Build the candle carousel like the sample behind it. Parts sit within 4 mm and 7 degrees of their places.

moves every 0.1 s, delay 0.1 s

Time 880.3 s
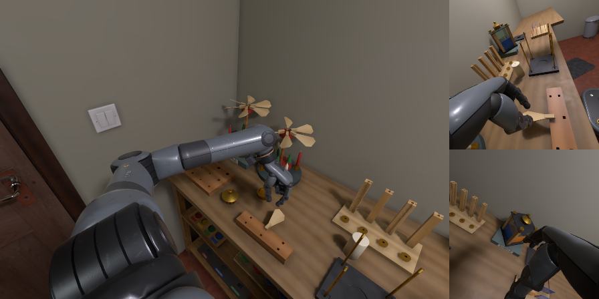C536 R639581249500600500582500558096t517487622i529606623m506607625r482607621e598541148 L541637358483596478407492535005t517469624i525439625m506456575r487460566e449586339 E554536

L497529489
L498517493
L498507497500500500500
hold
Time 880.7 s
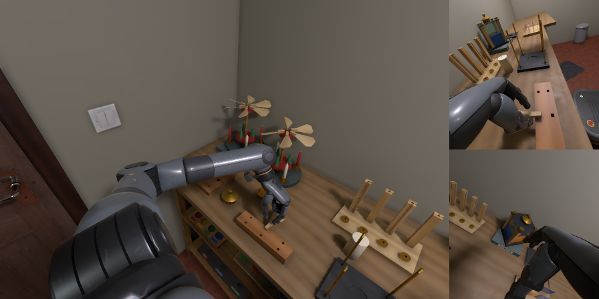C536 R639581249500600500582500558096t517487622i529606623m506607625r482607621e598541148 L539648354481595475408491538005t517469624i525439625m506456575r487460566e449590338 E554536

L500500500
hold
L500502499500501500500t500504500i500497500
L499506496
L498509495501501501500
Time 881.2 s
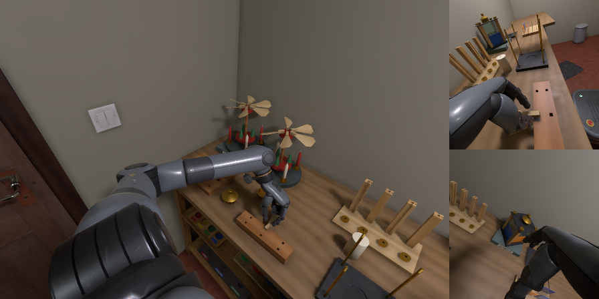C536 R639581249500600500582500558096t517487622i529606623m506607625r482607621e598541148 L539650353480595475408491539008t517471624i525437625m506456575r487460566e449590338 E554536

L499510497
L500508499500501500500
hold
hold
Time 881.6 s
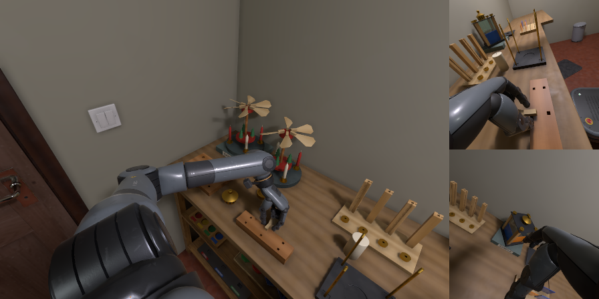C536 R639581249500600500582500558096t517487622i529606623m506607625r482607621e598541148 L539653352479595476409490540010t517473624i525436625m506456575r487460566e450591337 E554536

Lt500495499i500505499
Lt499493499i499507499
hold
Lt500495500i500505500
Li499504500
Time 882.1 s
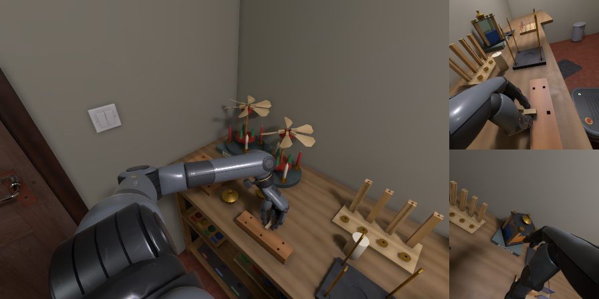C536 R639581249500600500582500558096t517487622i529606623m506607625r482607621e598541148 L539653352479595476409490540002t517467623i524442625m506456575r487460566e450591337 E554536

Lt500496500i500503500
Lt500497500i500499500
Lt501496499i500504499
Lt501492498i499509497m500500497r500500498
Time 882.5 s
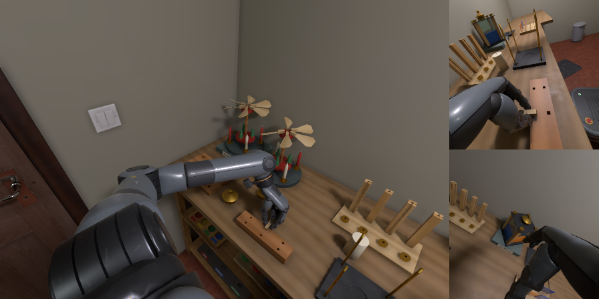C536 R639581249500600500582500558096t517487622i529606623m506607625r482607621e598541148 L539653353479595476409490540000t516466624i524443625m506456575r487460566e450591337 E554536

Lt501491497i499511496r500500497
L500500500t501490497i499511496m500500497e499496502
L500494500m500500497r500500497
L499486501m500500497r500500497
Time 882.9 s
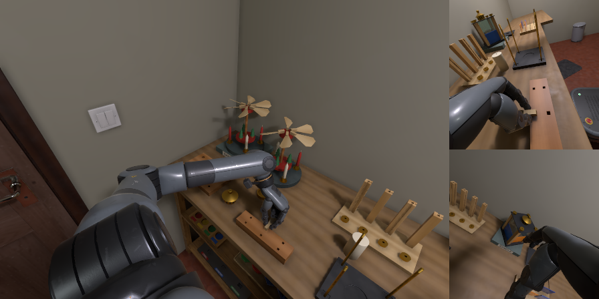C536 R639581249500600500582500558096t517487622i529606623m506607625r482607621e598541148 L539652352479595476409490540000t516465624i524445625m506456572r487460564e450591338 E554536

L498478503500499500500m500500497
L496473506500498500500m500500497r500500497
L494465510500494500500
L492459514501489500500t503490497m500500497r500499497
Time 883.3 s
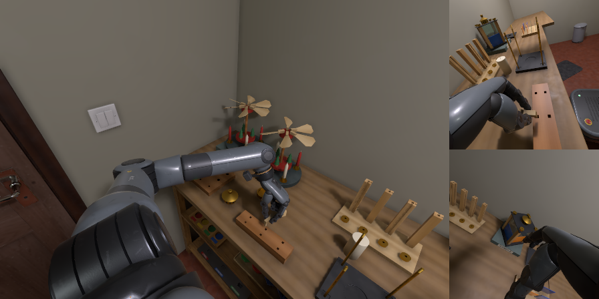C536 R639580249500600500582500558096t517487622i529606623m506607625r482607621e598541148 L537642354480595475408490537000t515465623i524445625m506456568r487460560e446585339 E554536

L491458515501485500500
L492461514501483500500
L495464515501482500500m500499498r500499499
L498466518501482500500
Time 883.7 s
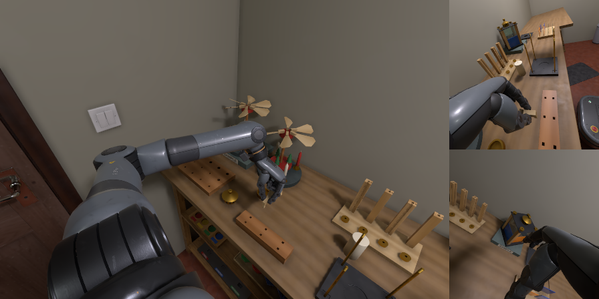C536 R639580249500600500582500558096t517487622i529606623m506607625r482607621e598541148 L535624361486595474402490515000t515465623i524445625m506456565r487459558e438575339 E554536

L501468521501482500500
L503469524501482500500
L504471526501482500500
L506473528501482500500
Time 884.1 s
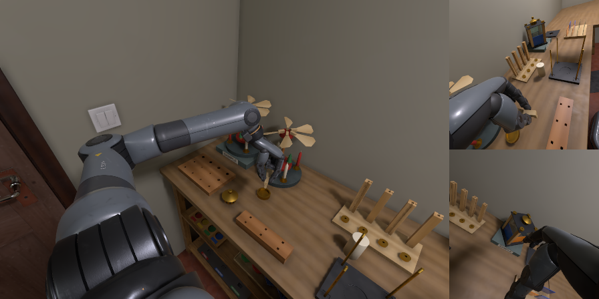C536 R639581249500600500582500558096t517487622i529606623m506607625r482607621e598541148 L535610371494596472401490487000t515465623i524445625m506455564r487458557e437568339 E554536

L509474529501482500500
L510477530501482500500
L511479530502482500500
L512481531502482500500t504491497r500499499
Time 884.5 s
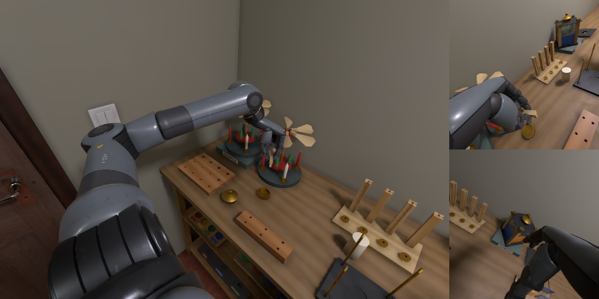C536 R639580249500600500582500558096t517487622i529606623m506607625r482607621e598541148 L539599383501596473409490460000t515465623i524445625m506455564r487458557e441564342 E554536

L513483532502482500500
L513485533502482500500
L513489535502482500500
L514493536502482500500
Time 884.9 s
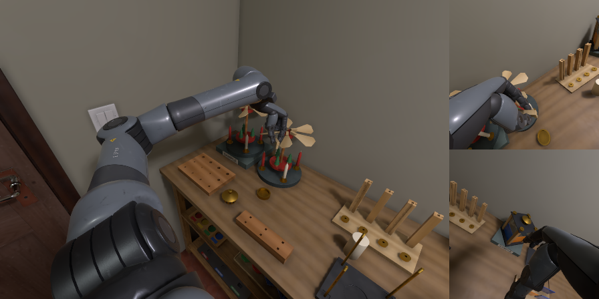C536 R639580249500600500582499558096t517487622i529606623m506607625r482607621e598541148 L545592398508597476423491437000t516465623i524445625m506455564r486457556e450563346 E554536

L514497536502482500500
L513500536502482500500
L513504536502482500500
L513508536502483500500
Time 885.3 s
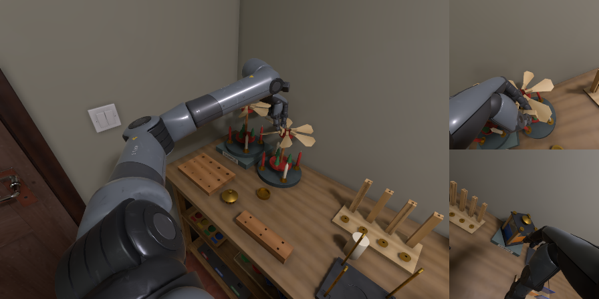C536 R639580249500600500582499558096t517487622i529606623m506607625r482607621e598541148 L551591414514597481443492418000t516465623i524445625m506455564r486457556e463565349 E554536

L513513538502485500500
L512516539502487500500
L510515532502492500500
L507512522501497500500
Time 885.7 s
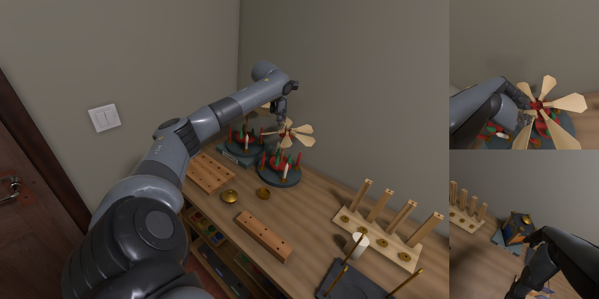C536 R639580249500600500582499558096t517487622i529606623m506607625r482607621e598541148 L557596430517597486462493408000t516465623i524445625m506455564r486457556e479566350 E554536

L504507511
hold
hold
hold
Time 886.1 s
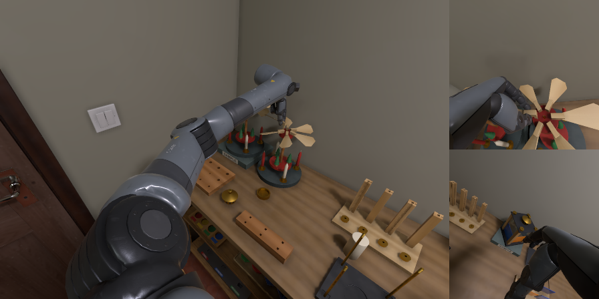C536 R639581249500600500582500558096t517487622i529606623m506607625r482607621e598541148 L558599435517598486463494407000t516465623i524445625m506455564r486457556e483566350 E554536

hold
hold
L499500500
L498500500
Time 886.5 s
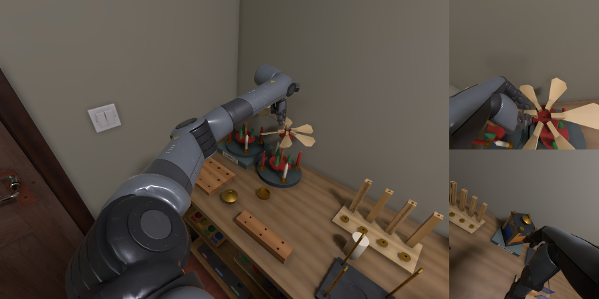C536 R639581249500600500582500558096t517487622i529606623m506607625r482607621e598541148 L558599434517598487463494407000t516465623i524445625m506455564r486457556e483566350 E554536

hold
hold
hold
L499502502500498499500
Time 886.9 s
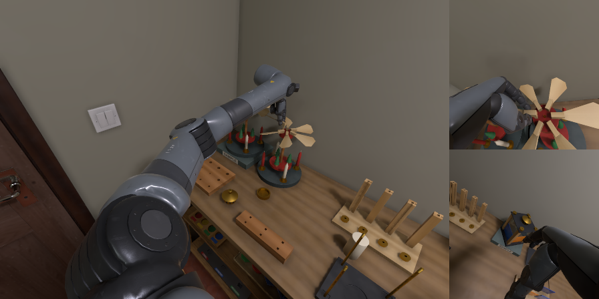C536 R639581249500600500582500558096t517487622i529606623m506607625r482607621e598541148 L558599434517598487462494407000t516465623i524445625m506455564r486457556e483566350 E554536

L499504502500497498500
L499505502500497498500
L498505502
L498504502
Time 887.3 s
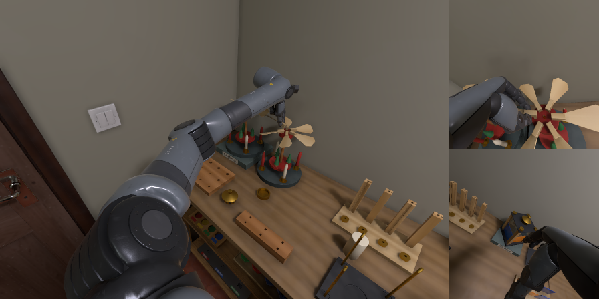C536 R639581249500600500582500558096t517487622i529606623m506607625r482607621e598541148 L558601435520597487466495406000t517466623i524445625m506455564r486457556e482568350 E554536

L499503502
L499504502
L498505501500499500500
hold
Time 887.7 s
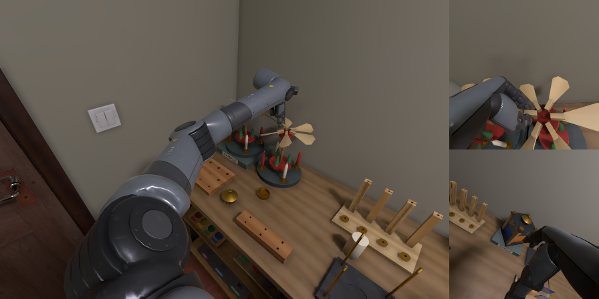C536 R639581249500600500582500558096t517487622i529606623m506607625r482607621e598541148 L558601435520597488466495406000t517465623i524445625m506455564r486457556e482568350 E554536

hold
hold
L498499502
L498496501
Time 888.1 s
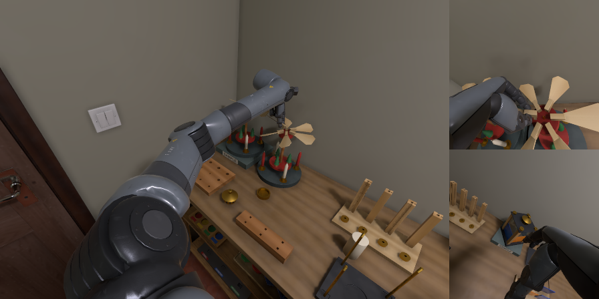C536 R639581249500600500582500558096t517487622i529606623m506607625r482607621e598541148 L558601435520597488466495406000t517466623i524445625m506455564r486457556e482568350 E554536

L498496501
hold
hold
L498499502
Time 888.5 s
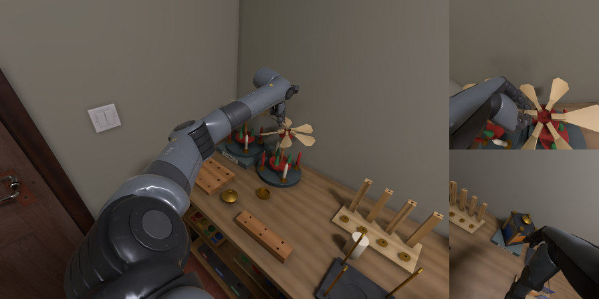C536 R639581249500600500582500558096t517487622i529606623m506607625r482607621e598541148 L558600435520597488466495406000t517466623i524445625m506455564r486457556e482568350 E554536

hold
L498500502500500499500
L497501502500499496500
L496501502500498494500
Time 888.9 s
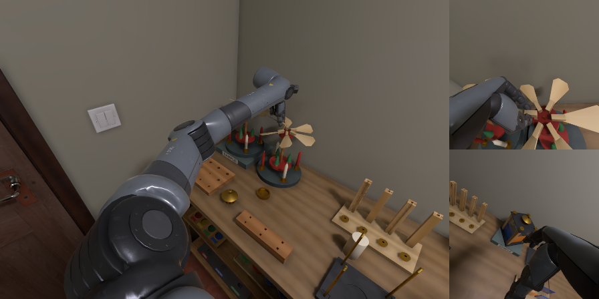C536 R639581249500600500582500558096t517487622i529606623m506607625r482607621e598541148 L558600435523597488466496406000t517466623i524445625m506455564r486457556e480568350 E554536

L496501501499498493500e487502500
L496501502499498493500t501490498
L496501502500499495500
L497501502500499497500
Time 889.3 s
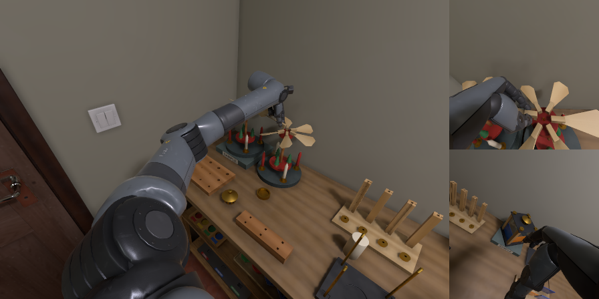C536 R639581249500600500582500558096t517487622i529606623m506607625r482607621e598541148 L558601435532594488468498405000t516467624i524446625m506455564r486457556e476570350 E554536

L498501502
L498503501
L498504501
L498504502
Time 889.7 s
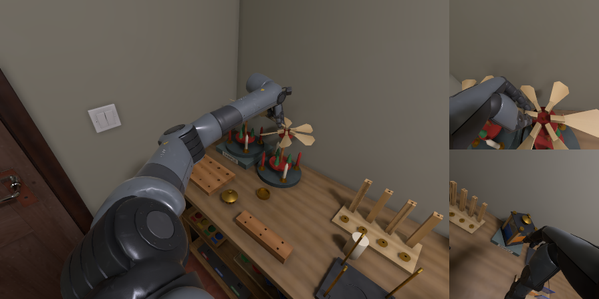C536 R639581249500600500582500558096t517487622i529606623m506607625r482607621e598541148 L558602435533594488469499405000t516466624i524446625m506455564r486457556e475570350 E554536

hold
hold
hold
hold
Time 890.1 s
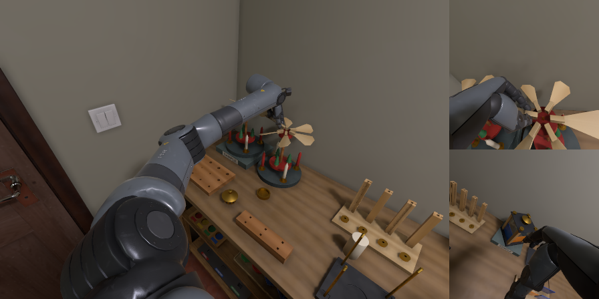C536 R639581249500600500582500558096t517487622i529606623m506607625r482607621e598541148 L558602436533594488469499405000t516466624i524446625m506455564r486457556e476571350 E554536

L498497501
L498493501
hold
L498497502
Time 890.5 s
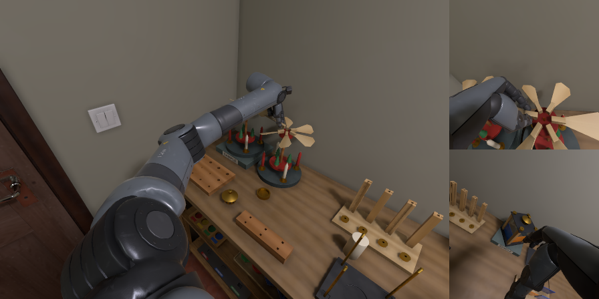C536 R639581249500600500582500558096t517487622i529606623m506607625r482607621e598541148 L558600435533594488469499405000t516467624i524446625m506455564r486457556e475570350 E554536

hold
hold
L498500503496500500500
L498501504493500501500
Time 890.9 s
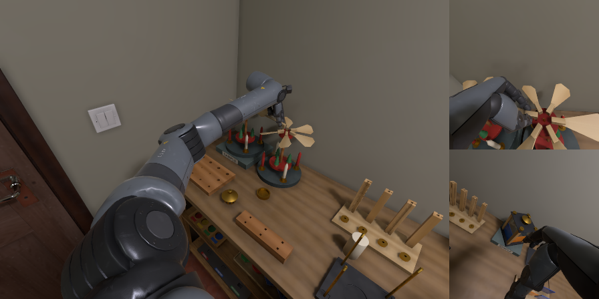C536 R639581249500600500582500558096t517487622i529606623m506607625r482607621e598541148 L558600436533593486468497405000t516467624i524446625m506455564r486457556e477569350 E554536

L499501505493499502500
L499501504493500501500
L498500503495500501500
L498500503497500501500
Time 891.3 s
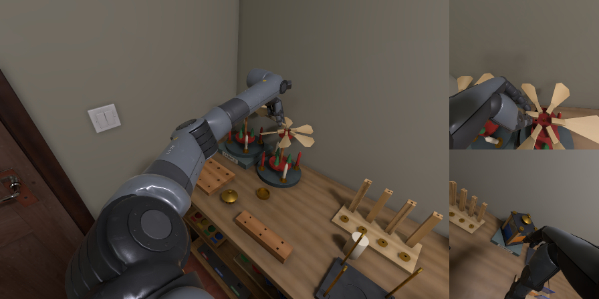C536 R639581249500600500582500558096t517487622i529606623m506607625r482607621e598541148 L558601436531592477469487406000t516467624i524446625m506455564r486457556e484566350 E554536

L498500502498500500500i499507497
L498502501
L498504502
L498505502
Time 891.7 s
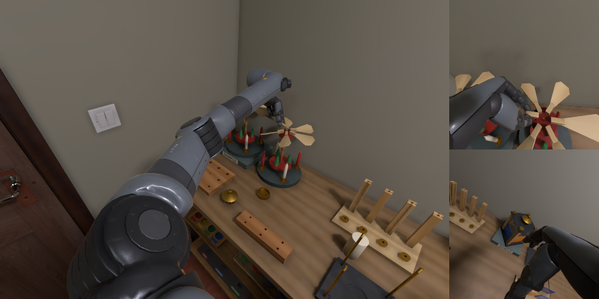C536 R639581249500600500582500558096t517487622i529606623m506607625r482607621e598541148 L558601436531592475468485406000t516467624i524446624m506455564r486457556e487566350 E554536

hold
hold
hold
L498499502
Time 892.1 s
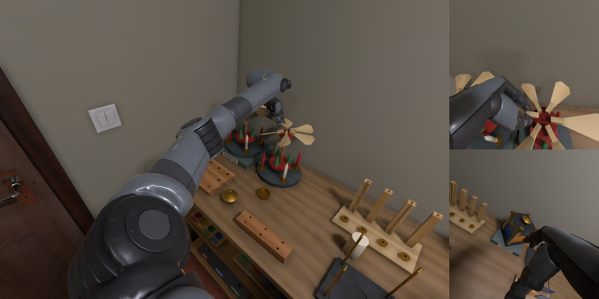C536 R639581249500600500582499558096t517487622i529606623m506607625r482607621e598541149 L558601436532592475468485406000t516467624i524446624m506455564r486457556e487566350 E554536

L498495502t503488496
L498495502
hold
hold
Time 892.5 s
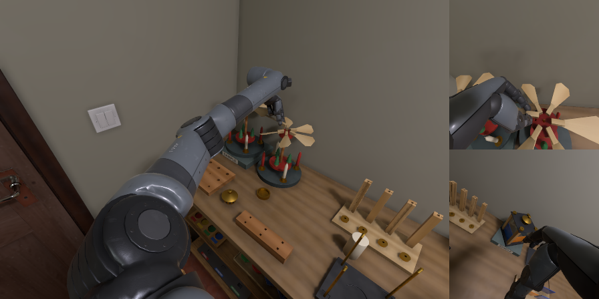C536 R639581249500600500582500558096t517487622i529606623m506607625r482607621e598541148 L558600436531592475468485406000t517466624i524446625m506455564r486457556e486565350 E554536

hold
L497501504497501500500
L497502504494502499500
L499501502494502499500
